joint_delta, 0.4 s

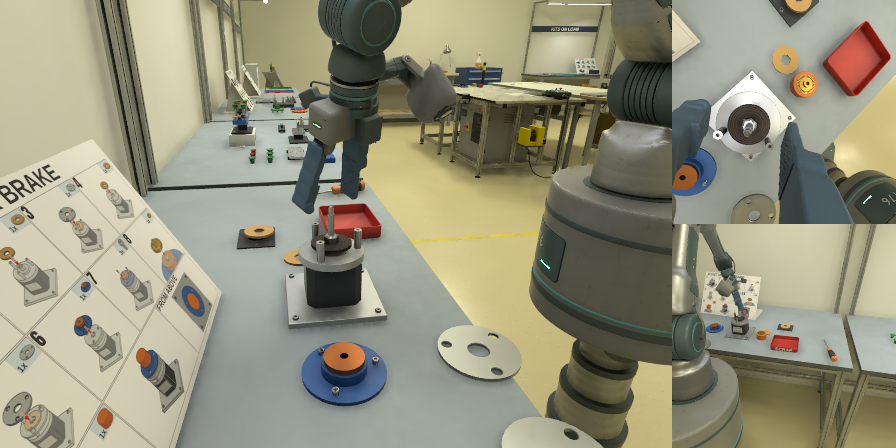R joints -30 32 100 -21 52 -97, 538 209 179, 10 -28 -96, -64 -75 15, 74. Torso joints 244. Base. Camera 437 813 376, 18 -91 -38, -98 -19 0

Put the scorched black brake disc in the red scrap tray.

R505513498498478508500 B500500500
